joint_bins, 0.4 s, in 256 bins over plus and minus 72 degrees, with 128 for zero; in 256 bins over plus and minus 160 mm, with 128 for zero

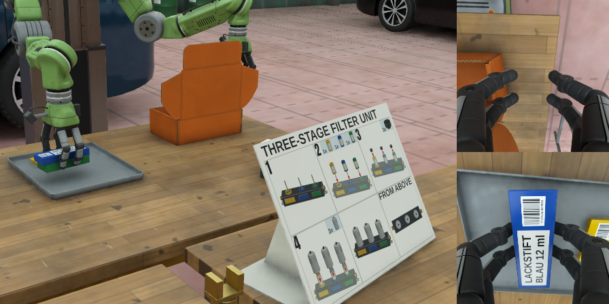R joints 10 9 25 62 40 -119 -157, 535 -277 53, 0 0 -100, -99 -13 0, 43, tips 19 -29 146, 18 30 146, -18 29 147, -18 -29 146. L joints 42 -22 46 90 62 -150 -70, 333 420 137, 2 0 -100, 0 100 0, 40, tips 19 28 147, 18 -28 147, -18 -28 146, -18 29 146. Torso joints 796. Base. Camera 1954 -830 602, -75 57 -33, 59 80 3

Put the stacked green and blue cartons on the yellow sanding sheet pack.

128 127 130 131 132 122 132 56 128 128 128 128 128 128 128 128 128 128 128 128 128 128 129 128 129 127 129 81 128 128 128 128 128 128 128 128 128 128 128 128 127 128 128 128
